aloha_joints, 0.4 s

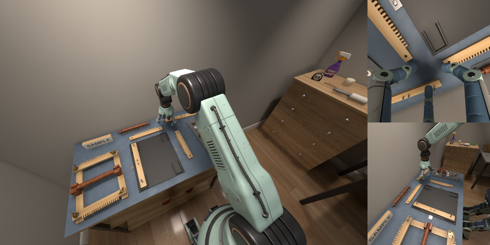R joints -3 44 74 0 53 -27, 600 35 86, 2 1 -100, 87 49 2, 54, tips 0 -35 147, 30 17 147, -31 17 147. Torso joints 281. Base. Camera 44 177 710, 61 -28 -74, -42 -91 0
[-0.053, 0.771, 1.294, 0.003, 0.926, -0.463, 0.38, 0.000, -0.035, 0.147, 0.030, 0.017, 0.147, -0.031, 0.017, 0.147, 0.281, 0.000, 0.000, 0.000]

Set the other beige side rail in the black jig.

[0.067, 0.911, 1.008, 0.010, 1.060, -0.242, 0.38, 0.000, -0.035, 0.147, 0.031, 0.018, 0.146, -0.030, 0.018, 0.147, 0.281, 0.000, 0.000, 0.000]
